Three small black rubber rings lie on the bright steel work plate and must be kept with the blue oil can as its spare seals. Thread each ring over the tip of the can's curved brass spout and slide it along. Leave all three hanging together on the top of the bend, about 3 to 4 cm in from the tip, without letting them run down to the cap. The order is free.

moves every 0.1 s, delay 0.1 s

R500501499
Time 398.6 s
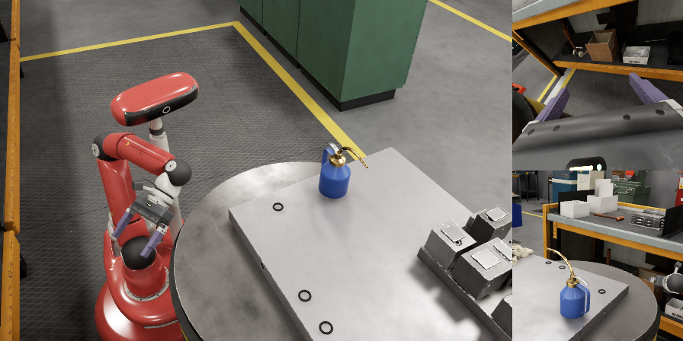C542 R415722419449545427421510561110e378716514

R500499499
R499494499e500492500
R499486499e500483500
R499479499e500478499
R500475499e501478498
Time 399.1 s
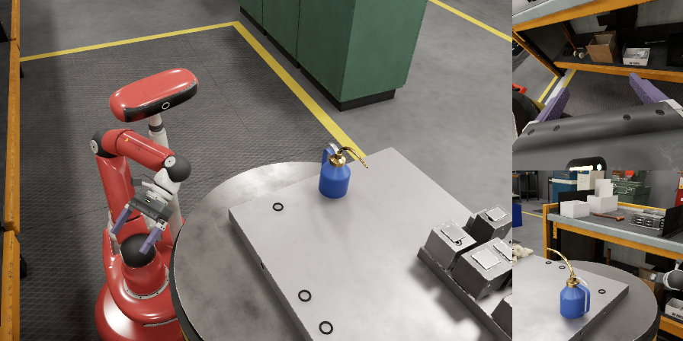C542 R415717419449545427421510561110e378712514

R500477499e501479499
R500480499e501479499
R499482499e501479500
R499482498e501479500
R499481498e501479500
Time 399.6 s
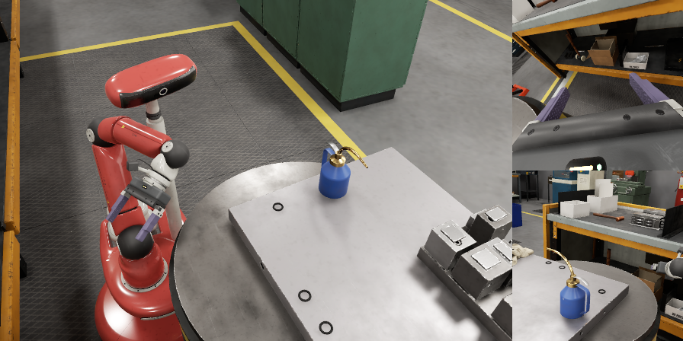C542 R415705419449545427421510561110e379701514

R500481499e500479499
R500483499e500479500
R500489499e500481501
hold
R499501499
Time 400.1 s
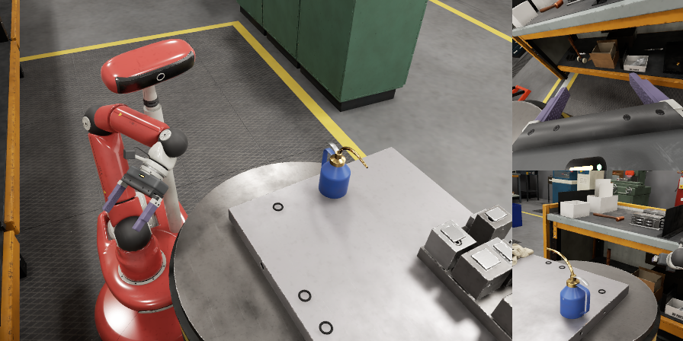C542 R415696419449545427421510561110e379690514

hold
hold
hold
R500493498500500499460
R502485494499501498460
R510482481496505493460
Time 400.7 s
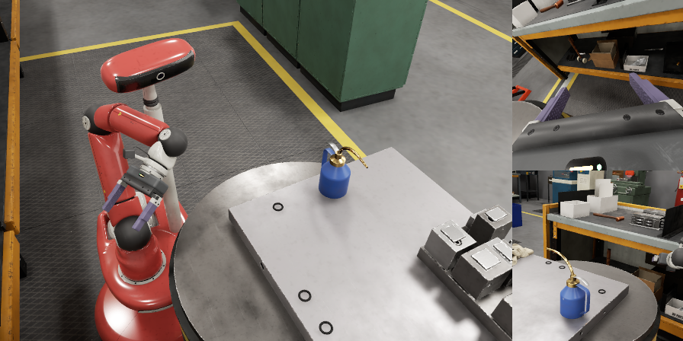C542 R415695419450545427421511561105e378689514

R519482466493509487460
R524484458490511483470
R525485455489512482483
R525486455489512482500
R526487454489512482500
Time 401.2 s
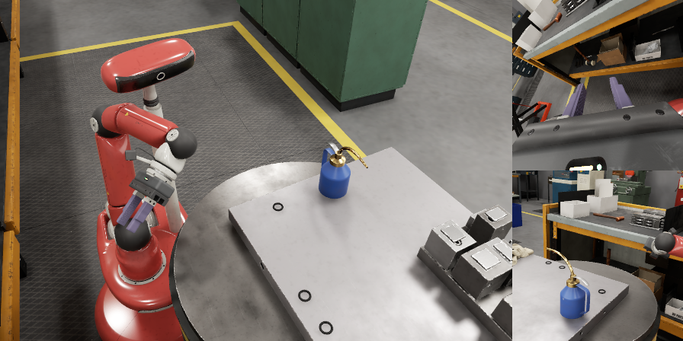C542 R426685402449548428438537569044e392680499

R526487454488512481500
R526488455488512480500
R528488456486513478500
R530488457485515474500
R531489461483516468500
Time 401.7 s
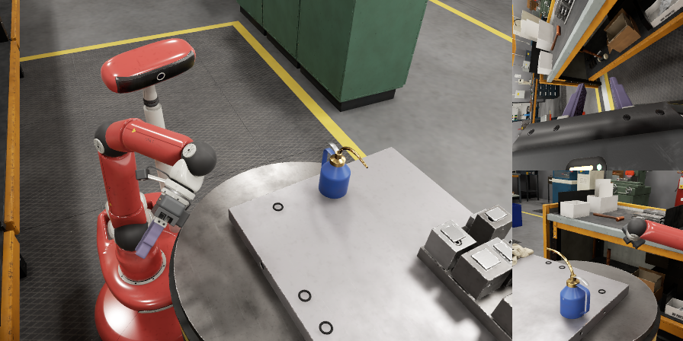C542 R441677378451551430475569568044e404675469

R532490466481516462500
R532492475482516459500
R529494482484516458500
R527496489487516457500
R525497495490516456500
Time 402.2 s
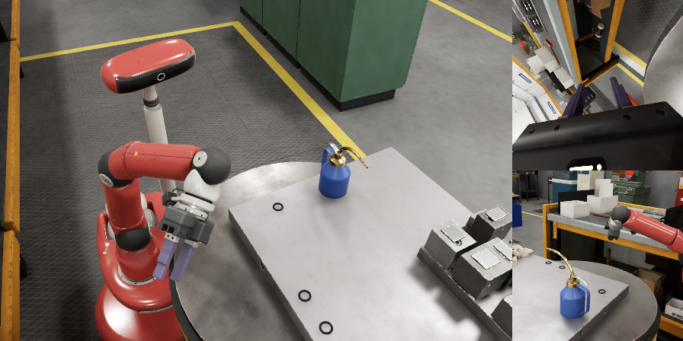C542 R458673361467559426547578541044e412678446

R524498500493516456500
R523499504496516455500
R522499508500517455500
R521499511505517456500
R522501512509518457500
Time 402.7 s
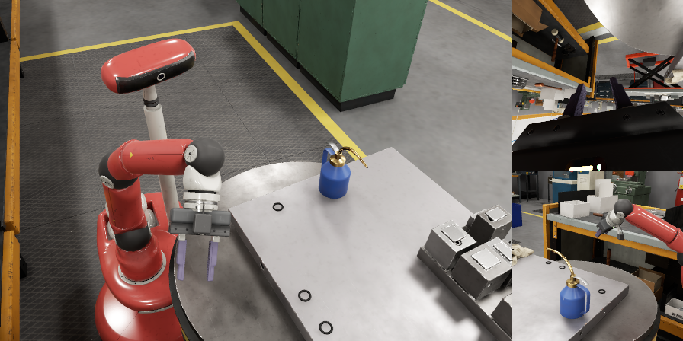C542 R472671361497567426598517511044e412678446

R522501513511520458500
R524502512515521459500
R524503512518521461500
R525506510521522463500
R527508510524523465500e504505485
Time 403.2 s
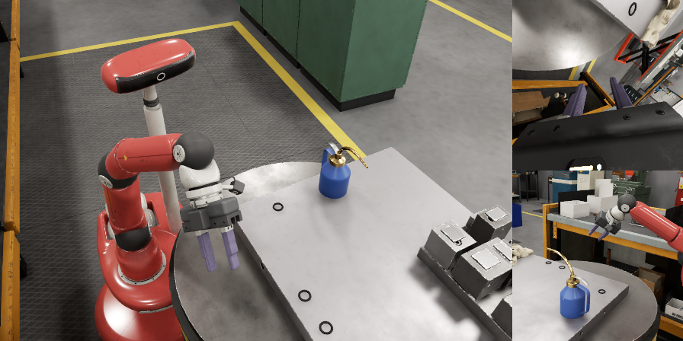C542 R485672368526575439579447469044e412679446

R529511509526524468500
R531515508528525470500
R534521508530524472500
R536526506532524474500
R536528504533524478500
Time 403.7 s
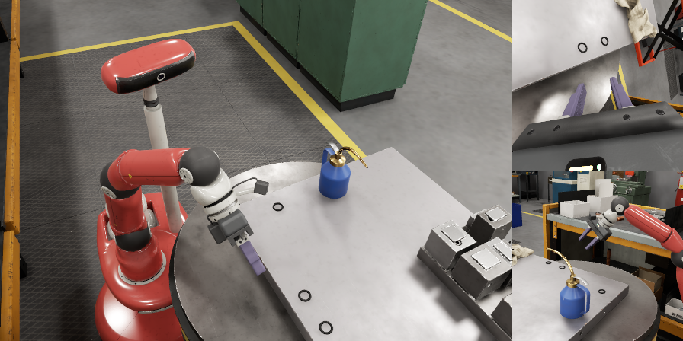C542 R502679372549578461517447417044e414681439

R535528504533523481500
R527523503527518486500
R517516503519512492500
R508508502510506496500
hold
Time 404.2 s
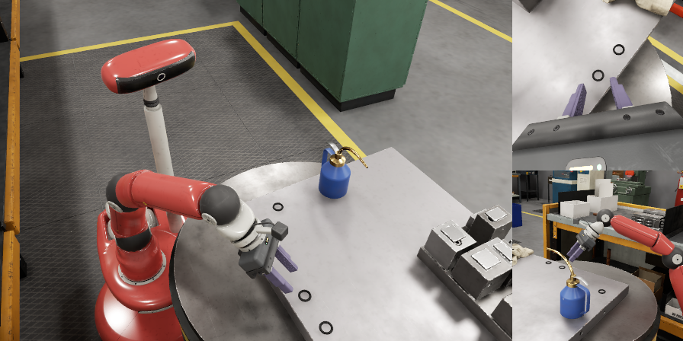C542 R519692374561577481474497403044e419685432

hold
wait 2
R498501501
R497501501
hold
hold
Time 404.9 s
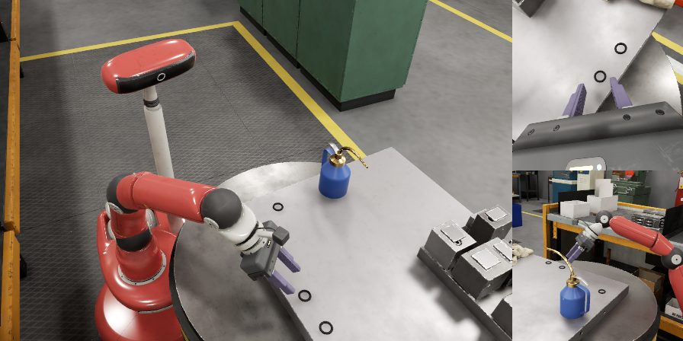C542 R519692374562577483473500404044e419685431

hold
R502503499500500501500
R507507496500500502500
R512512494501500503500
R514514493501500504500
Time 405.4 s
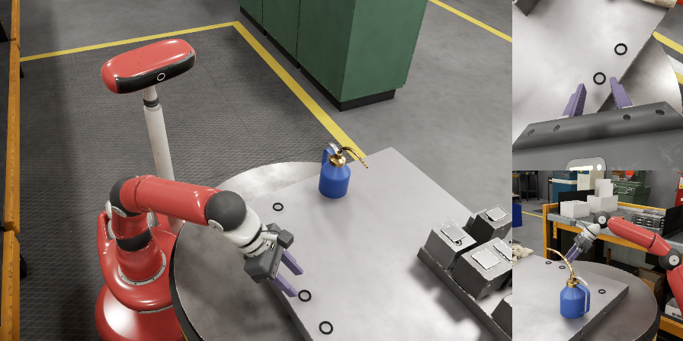C542 R522695373560578483473500404044e423688428

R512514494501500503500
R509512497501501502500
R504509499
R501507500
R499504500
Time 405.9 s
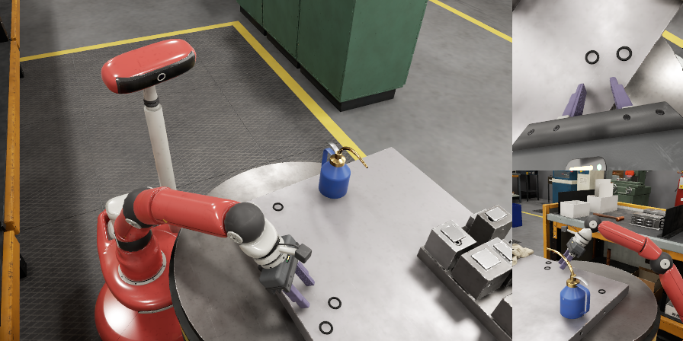C542 R527700371556581484472500404044e429691425

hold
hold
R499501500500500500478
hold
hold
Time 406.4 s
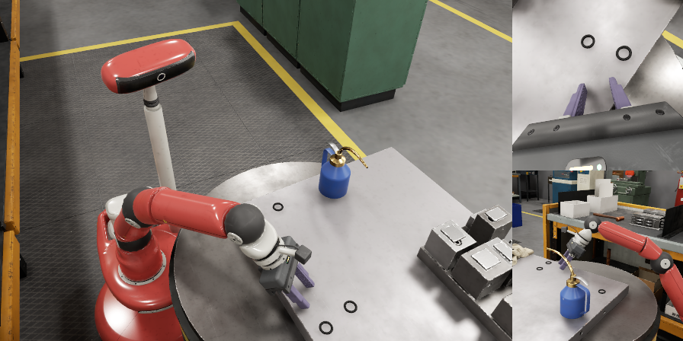C542 R527701370556581483471500404027e429691425

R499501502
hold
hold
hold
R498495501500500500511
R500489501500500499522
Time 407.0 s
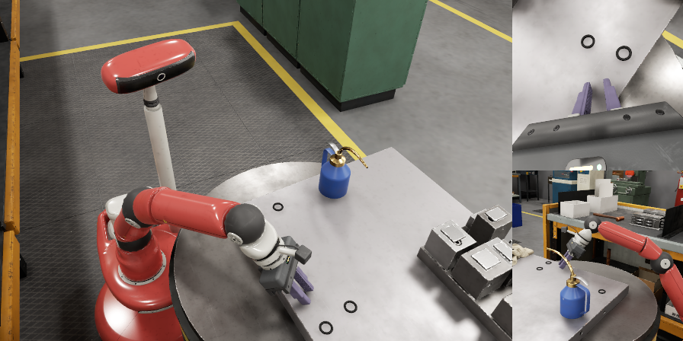C542 R527701370556581483472500404022e429691425

R507491502498500492500
R515496502496499485500
R523492496495500483500
R530487489496500484500
R527489488497500488500e512511487
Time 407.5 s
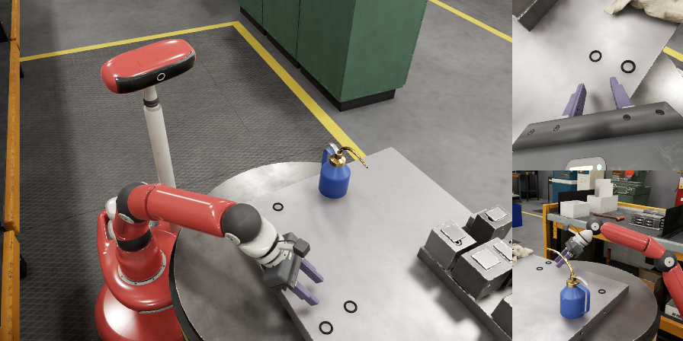C542 R535696370571567480472501404044e427690425

R518493492497501492500e508508491
R508496497497501495500
hold
hold
hold
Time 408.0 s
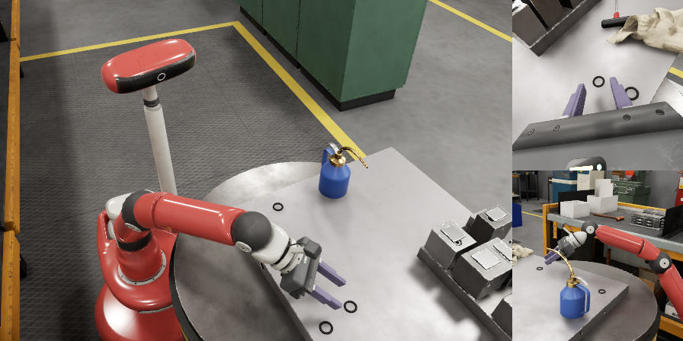C542 R543693366577559477472500404044e429692423

R505504499
R512509497
R517514496
R516514496
R510512497
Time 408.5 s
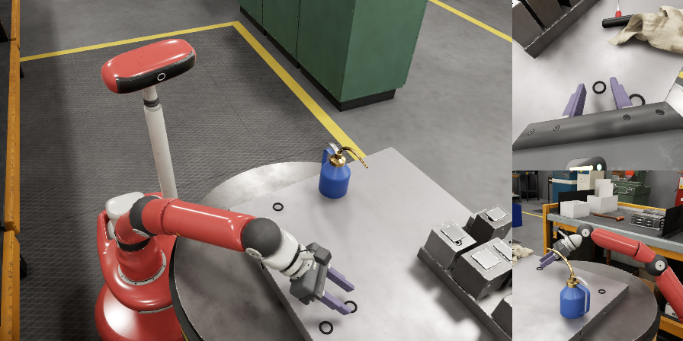C542 R549697365577559477472500404044e433695422

R503510499
R499506500
hold
hold
R499501500500500500478
hold
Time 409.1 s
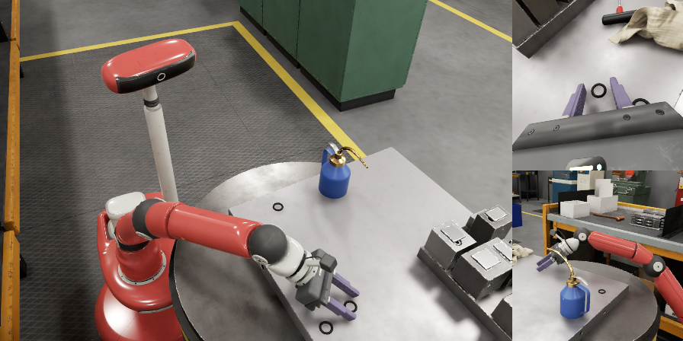C542 R551700364578559477472500404044e435696421

hold
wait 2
R498501501500500500497
hold
hold
R497493502
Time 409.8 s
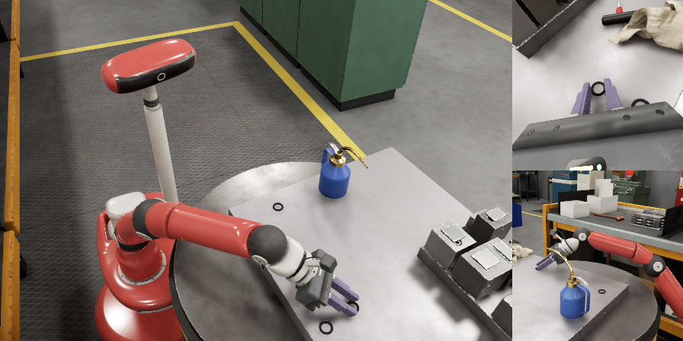C542 R551700364578559477472500404025e435696421

R495485505498498500500
R494476516491495500500
R495471526483492501500
R497472533478490502500
R499477535476490502500
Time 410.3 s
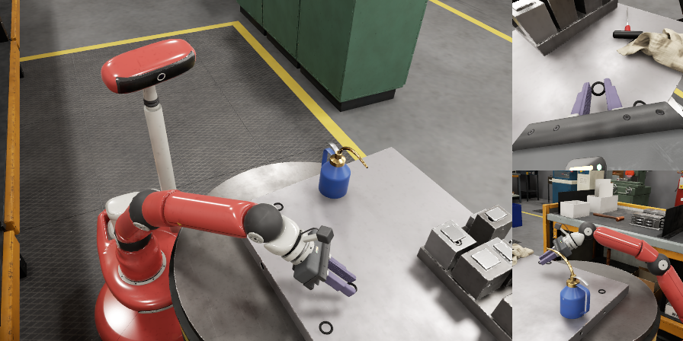C542 R549688374579555473482479404025e431691428

R500480535476490503500
R500480535475490503500
R501481535475490504500
R501480535475491504500
R502478536475491503500
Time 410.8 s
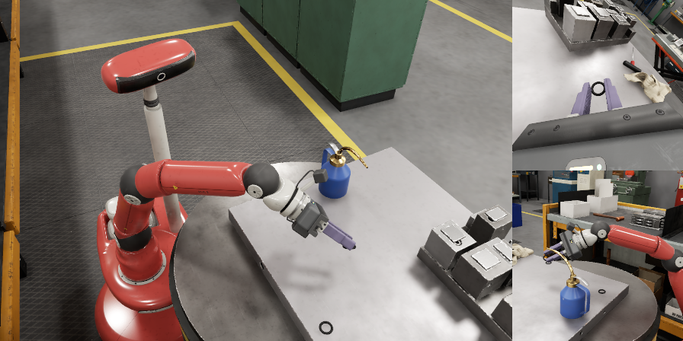C542 R550677393582545465501437423025e425683441

R503475536476490502500
R504473534477488502500
R506474530477487501500
R504477525476487501500e499500501
R502480522476488502500e499500499
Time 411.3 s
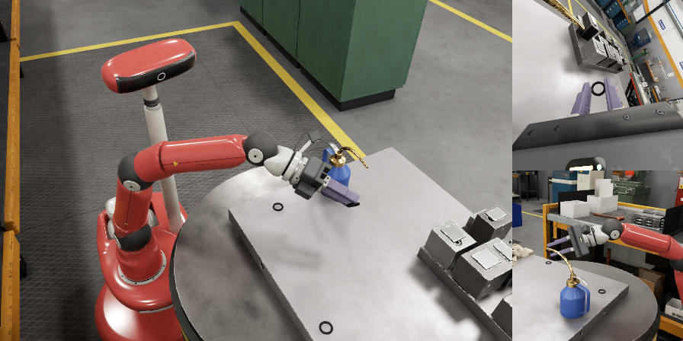C542 R553665408588533466516412456025e423681447

R501482518476490502500
R503484518476490502500
R509489520477491502500
R515493520480493501500
R517498517488496501500
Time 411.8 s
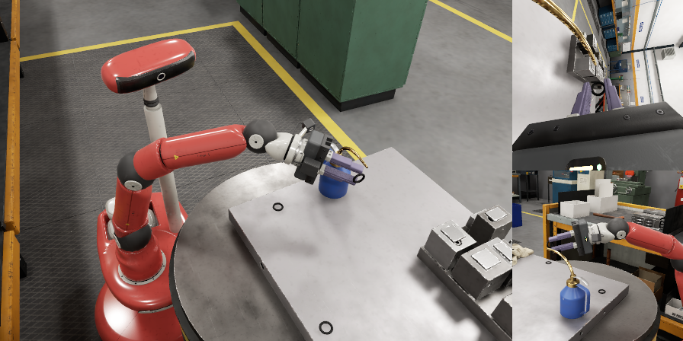C542 R558657420593521470524403505025e424681447

R514502511
R508503505
hold
hold
hold
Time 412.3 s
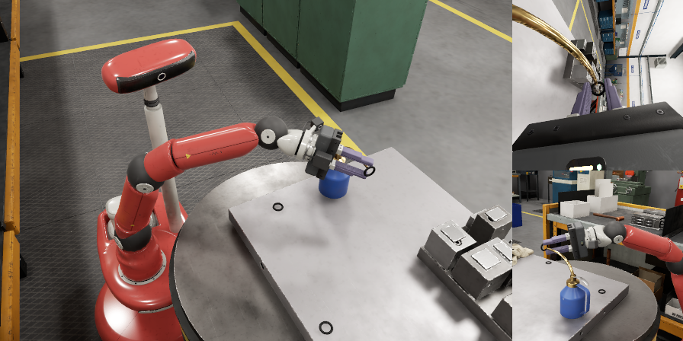C542 R562657423593521471524403508025e428682447

R497501505
R496501509
R495500513
R495500514
R494500515
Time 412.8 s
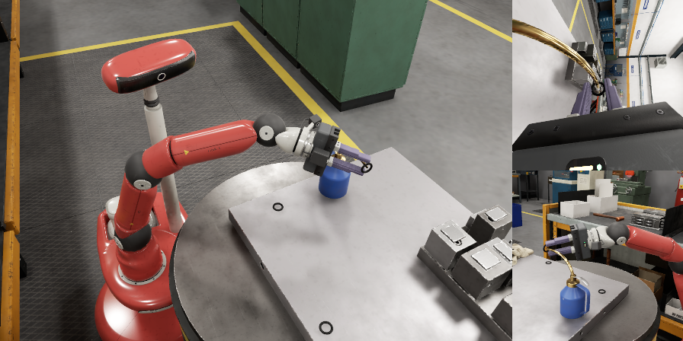C542 R561657427593521471524403508025e427682449

R493501515
R493501514
R494501512
R496501510
R496501509
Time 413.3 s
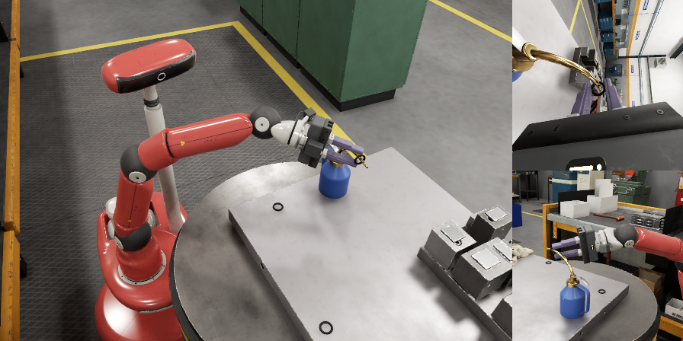C542 R558657434593521471524403508025e423680453

R497502505
R498500502500500500519
hold
R498500501
hold
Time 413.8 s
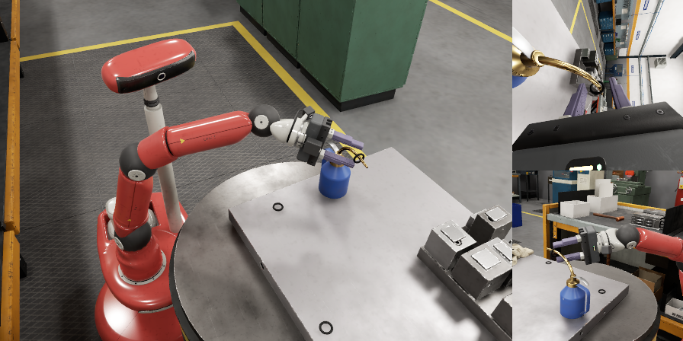C542 R558658435593521470524403508044e422679454

hold
hold
hold
hold
hold
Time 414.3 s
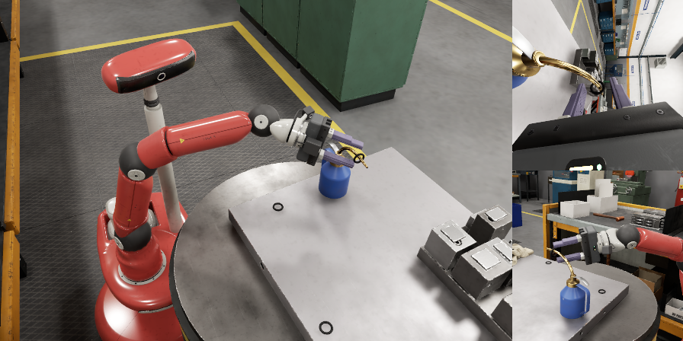C542 R558658435593521471524403508044e422679455

hold
hold
hold
hold
hold
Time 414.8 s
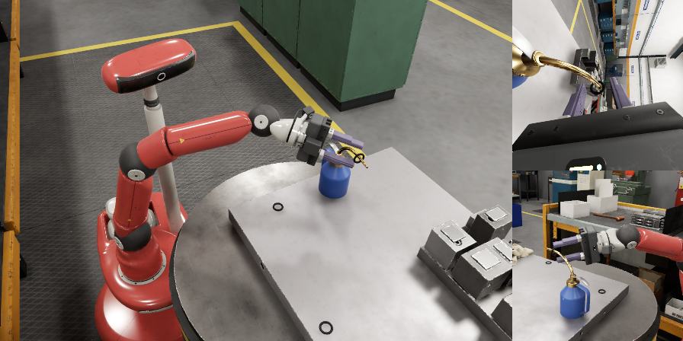C542 R558658435593521471524403508044e422679455

hold
hold
hold
hold
hold
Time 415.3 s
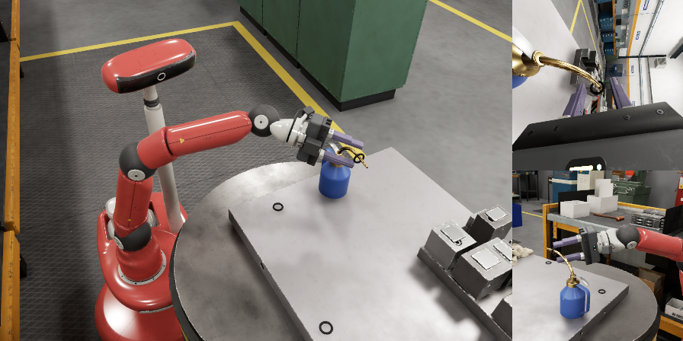C542 R558658435593521471524403508044e422679455

hold
hold
hold
hold
hold
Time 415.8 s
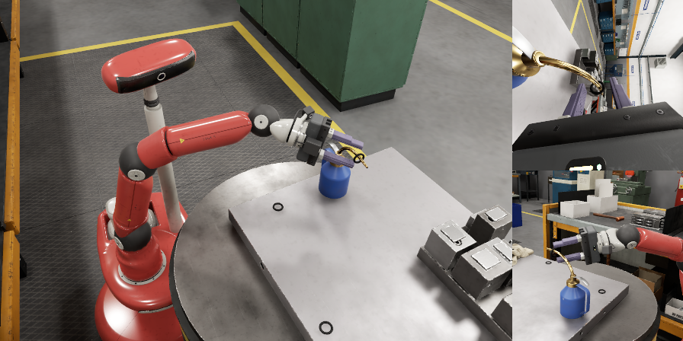C542 R558658435593521471524403508044e422679455

hold
hold
hold
hold
hold
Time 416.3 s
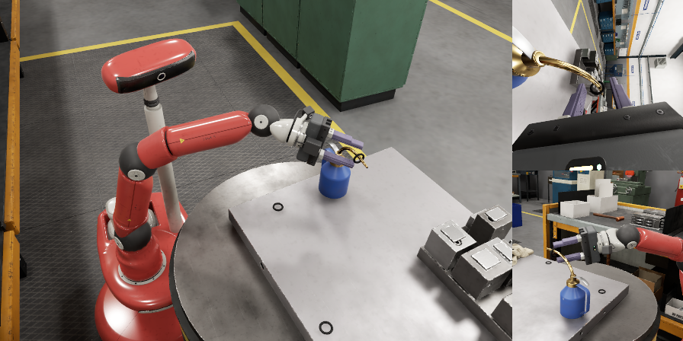C542 R558658435593521471524403508044e422679455

hold
hold
hold
hold
hold
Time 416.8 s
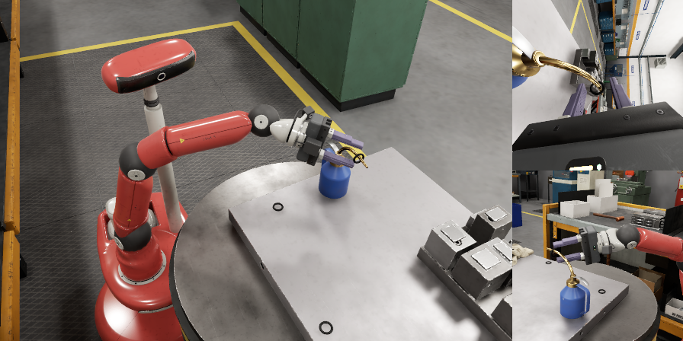C542 R558658435593521471524403508044e422679455

hold
hold
hold
hold
hold
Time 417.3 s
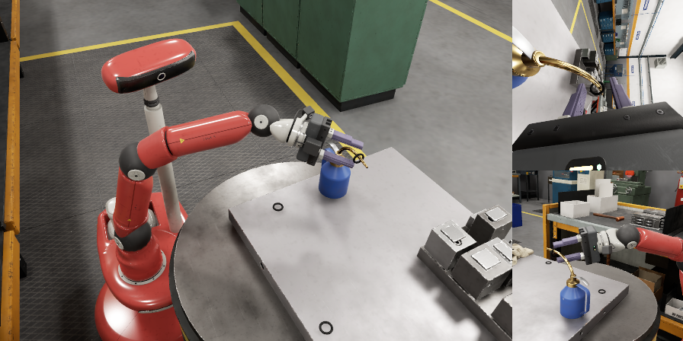C542 R558658435593521471524403508044e422679455

hold
hold
hold
hold
hold
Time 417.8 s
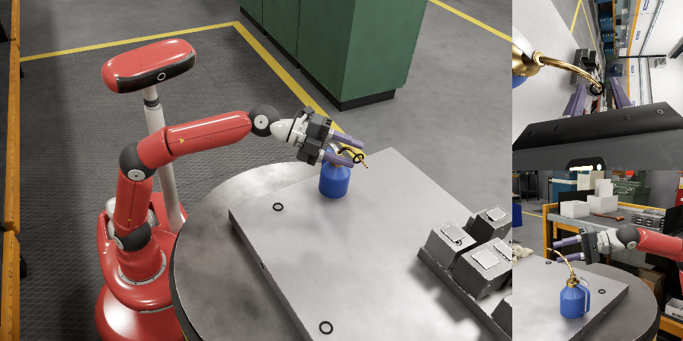C542 R558658435593521471524403508044e422679455

hold
hold
R492499503
R484498505501500499500
R476498507505502498500
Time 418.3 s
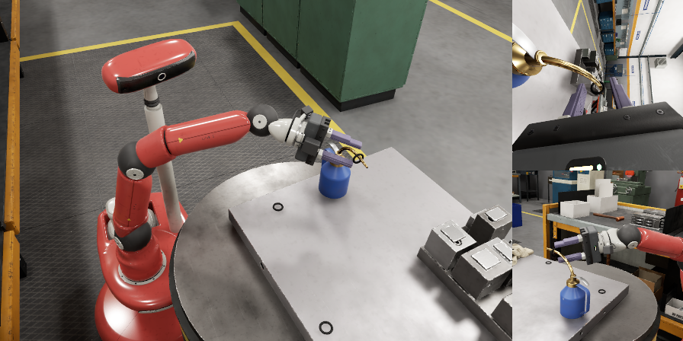C542 R556657436593521471524403508044e421679455

R473501507511505497500
R478505505517507494500
R484509502521509493500
R489511500523510493500
R489511500523509492500
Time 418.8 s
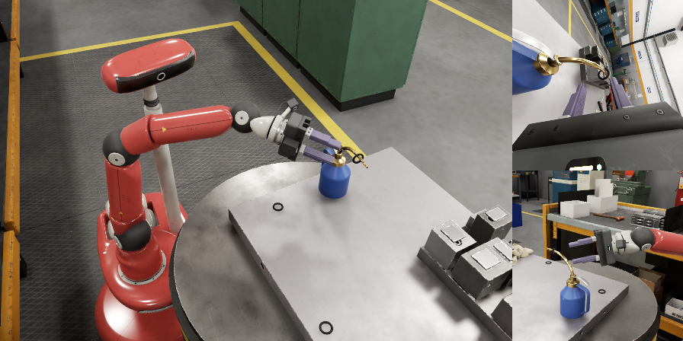C542 R546659438591521466514403478044e410676464

R488511497523508492500
R485512496524507493500
R481513492525505495500
R477515490525502497500
R473517490525501499500
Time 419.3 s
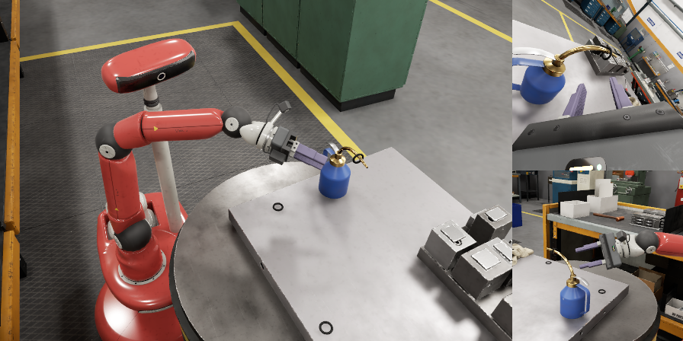C542 R538666436590527465499422437044e404675470

R469521493525500500500
R468524498525501500500
R468526501526503499500
R469529504526505499500
R469530505525506500500
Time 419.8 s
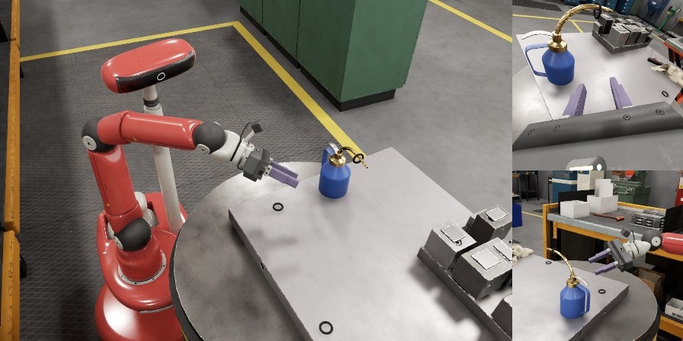C542 R522678434589539478495460409044e392676478

R470530505524507501500
R472529505522507501500
R478523504517505501500
R485515502512504501500
R492508501506502501500
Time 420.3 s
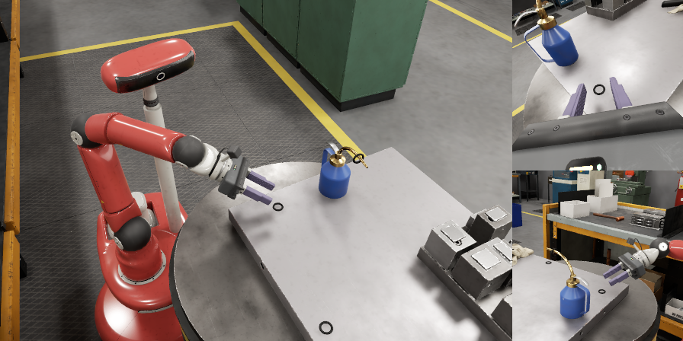C542 R508692436587548485483498401044e381678486

R497504500
hold
hold
hold
hold
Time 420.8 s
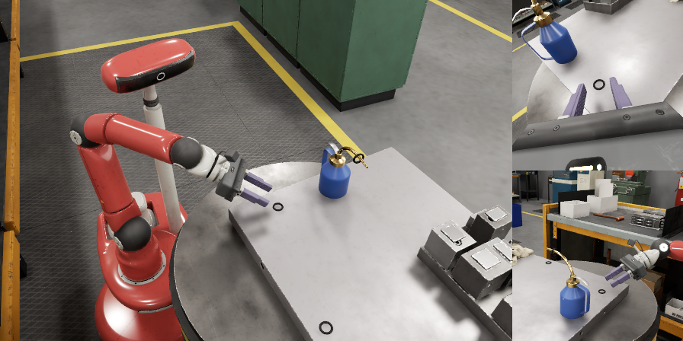C542 R507693436586548485483500401044e381678487

hold
R500501498
hold
hold
hold
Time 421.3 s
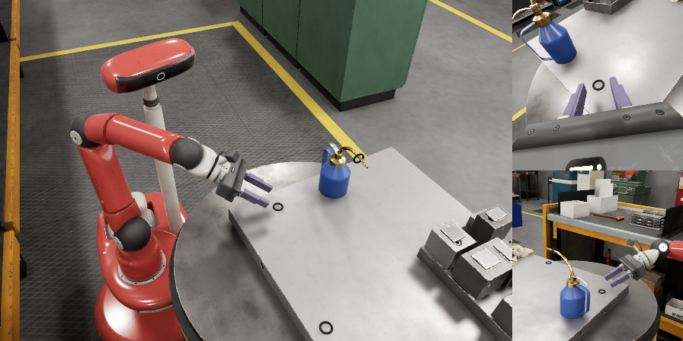C542 R507693436586548485483500401044e381678486

hold
hold
hold
hold
hold
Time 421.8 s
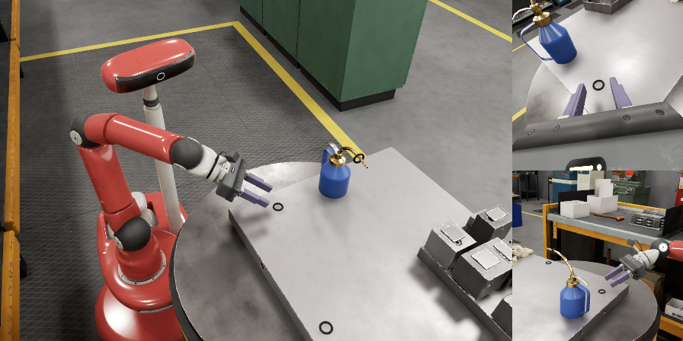C542 R507693436586548485483500401044e381678486

hold
hold
hold
hold
hold
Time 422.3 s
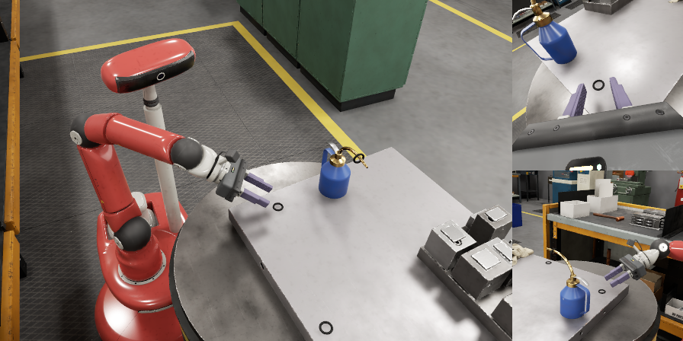C542 R507693436586548485483500401044e381678486

hold
hold
hold
hold
hold
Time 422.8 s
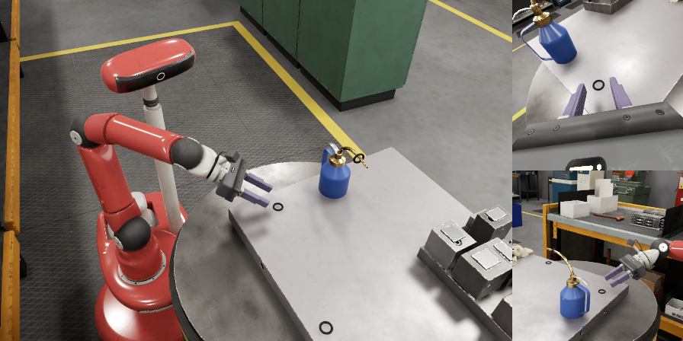C542 R507693436586548485483500401044e381678486

hold
hold
hold
hold
hold
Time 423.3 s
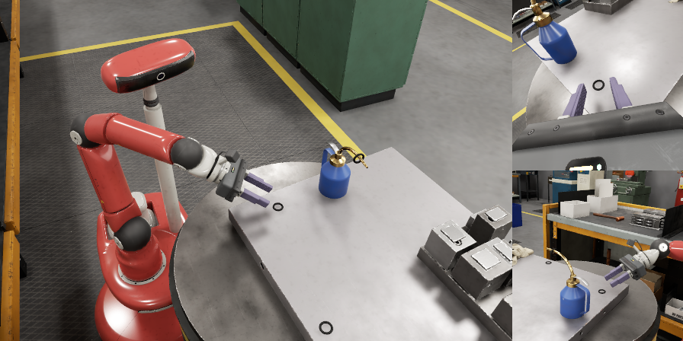C542 R507693436586548485483500401044e381678486

hold
R506505499
R512509498
R516513497
R515514498
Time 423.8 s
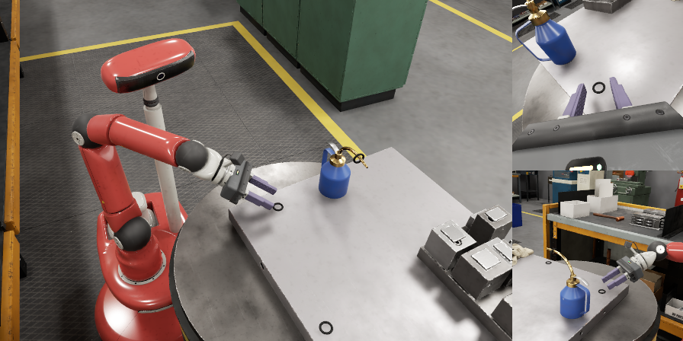C542 R512696436586548485483500401044e384677484

R510513499
R504510499
R500506499
R499503500
hold
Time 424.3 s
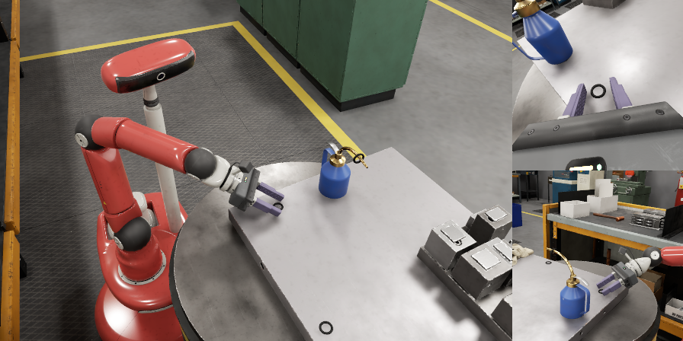C542 R515700435586548485483500401044e386677482

R499501500500500500478
hold
hold
hold
hold
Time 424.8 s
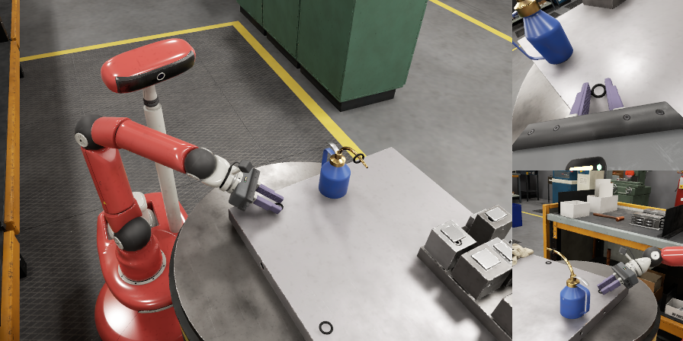C542 R515700435586548485483500401027e386677482

R500501500500500500493
R500501500500500500504
hold
R499501499
hold
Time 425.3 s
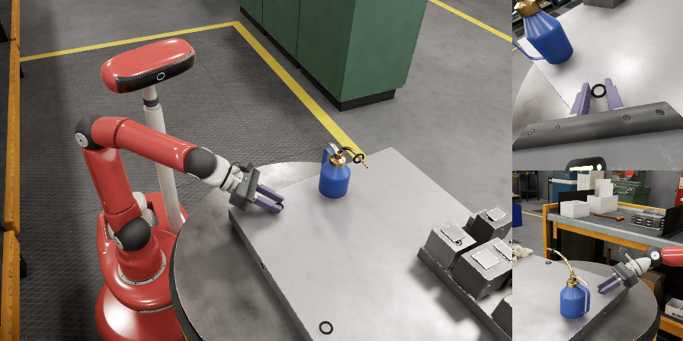C542 R515700435586548485483500401027e386677482

hold
hold
hold
hold
hold
